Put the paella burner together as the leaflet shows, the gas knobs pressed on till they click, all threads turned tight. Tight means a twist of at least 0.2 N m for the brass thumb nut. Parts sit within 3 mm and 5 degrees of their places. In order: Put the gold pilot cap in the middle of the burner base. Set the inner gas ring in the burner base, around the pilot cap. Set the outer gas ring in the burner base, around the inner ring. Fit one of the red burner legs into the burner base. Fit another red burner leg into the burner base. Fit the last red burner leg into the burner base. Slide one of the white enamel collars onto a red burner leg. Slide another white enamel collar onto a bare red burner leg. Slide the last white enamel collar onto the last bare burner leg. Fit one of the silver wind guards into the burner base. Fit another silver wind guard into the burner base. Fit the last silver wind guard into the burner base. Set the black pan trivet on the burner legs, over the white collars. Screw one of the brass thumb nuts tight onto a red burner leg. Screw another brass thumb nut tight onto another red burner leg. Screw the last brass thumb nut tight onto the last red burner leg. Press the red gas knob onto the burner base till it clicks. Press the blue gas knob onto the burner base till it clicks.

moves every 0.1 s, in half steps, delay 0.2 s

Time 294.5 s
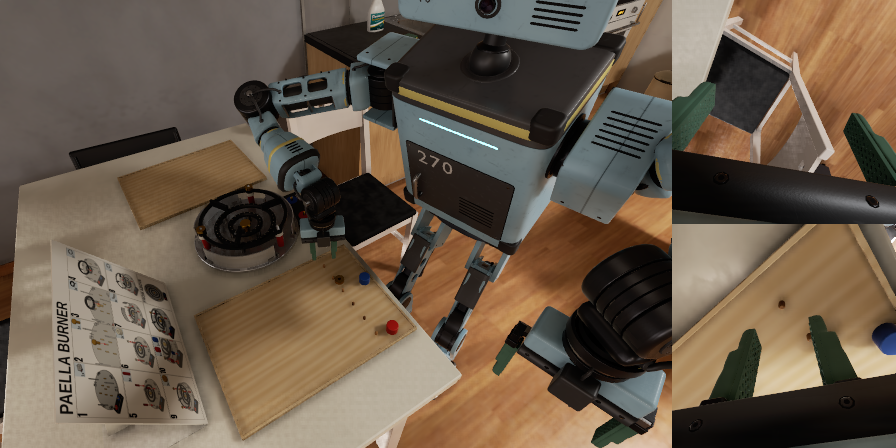C545 R492690411500600501598500518042e449606471 L565618293500600500572501431110e637545316

R530512469500464500500
R514504485498482501500
R505502497
hold
hold
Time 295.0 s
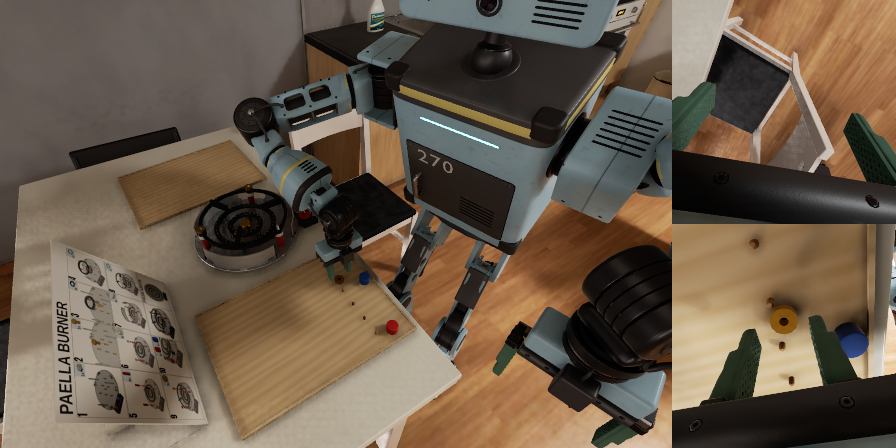C545 R501694402500600501584500554042e452609452 L565619293500600501572501431110e637544316

R500516500
R500534500502500499500
R498538501
R497532499
R499518498
R500506500
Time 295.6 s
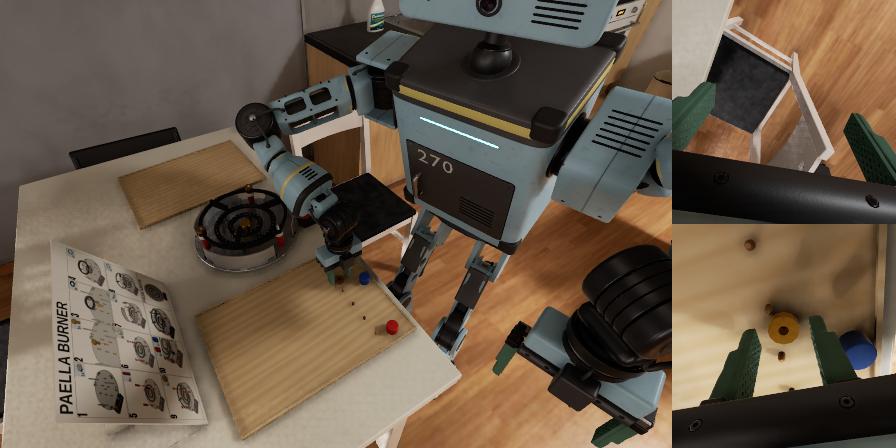C545 R501699402500600501584499554042e453612452 L565619293500600501572501431110e637544316

hold
R500500500500500500460
R500500500500500500460
R500500500500500500460
hold
hold
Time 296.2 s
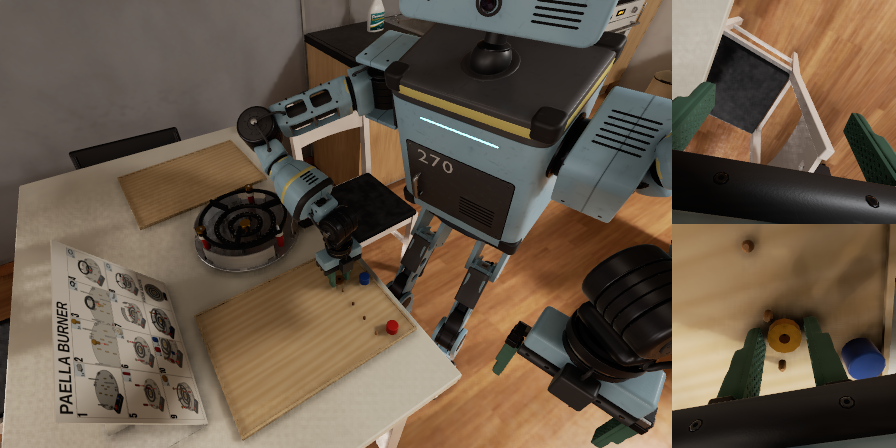C545 R501702402500600501584499554027e453613452 L565618293500600500572501431110e637544316

hold
R500480500
R495462503500496500500
R475450520500482500500
R453448538500468500500
R433452554500456500500e481440584
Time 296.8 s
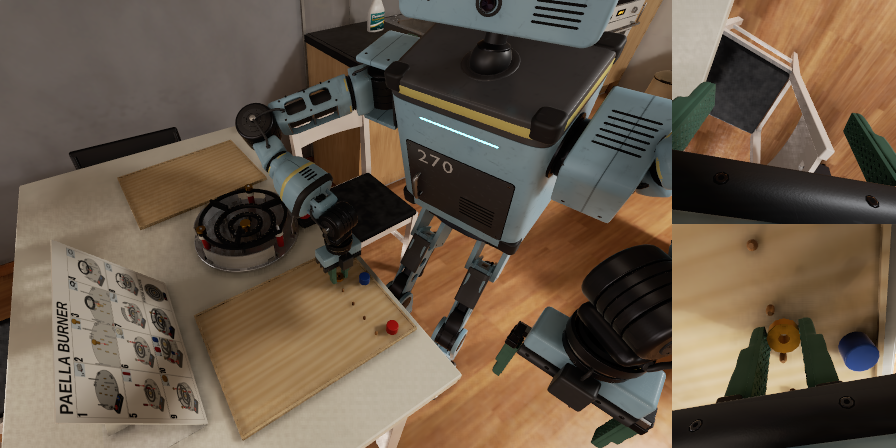C545 R500698402500600501584499555026e452611453 L565618293500600501572501431110e637544316

R420458563500448500500e488442601
R416462565502444499500e497452612
R418462564502442499500e509462611
R418462564500442500500e518466610
R416462565501444502500e526478604
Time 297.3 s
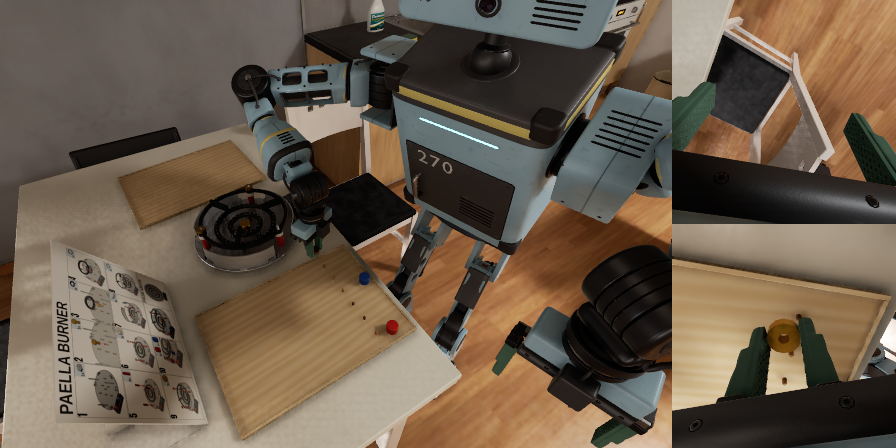C545 R482685417501600501553499585026e449596478 L565619293500600501572501431110e637545316

R421464562501446502500
R428470555501450502500
R449494538501466502500
R472514519500482500500
R489514508500492500500
